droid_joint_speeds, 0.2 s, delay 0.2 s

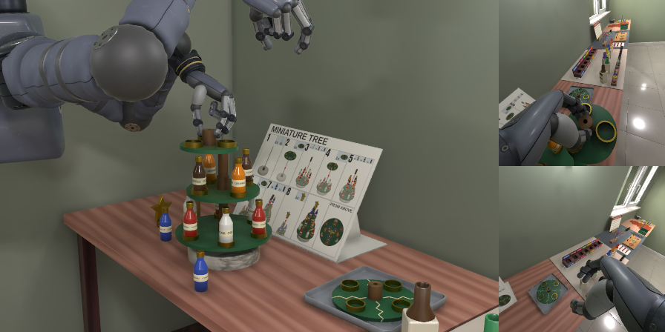R joints 106 73 -64 120 -104 103 -86, 476 -337 1334, 31 30 -90, 69 -72 0, 43, tips 14 18 124, 24 75 125, 6 76 125, -10 40 66, -22 39 60. L joints 55 16 -49 119 55 -88 53, 428 -76 1136, -22 -36 -91, -84 55 -1, 20, tips 15 -27 124, 25 -62 126, 6 -62 125, -10 -43 56, -22 -42 51. Torso joints 788. Base. Camera 34 -1324 1409, 35 90 -26, 93 -36 0

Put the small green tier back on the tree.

[0.00, 0.00, 0.00, -0.01, 0.00, 0.00, 0.00, 0.56, 0.000, 0.000, 0.000, 0.000, 0.000, 0.000, 0.000, 0.000, 0.000, 0.000, 0.000, 0.000, 0.000, 0.000, 0.000, 0.29, 0.33, 0.51, -0.36, 0.75, -0.21, -0.59, 0.94, 0.000, 0.000, 0.000, 0.000, 0.000, 0.000, 0.000, 0.000, 0.000, 0.000, 0.000, 0.000, 0.000, 0.000, 0.000, 0.000, 0.000, 0.000, 0.00]
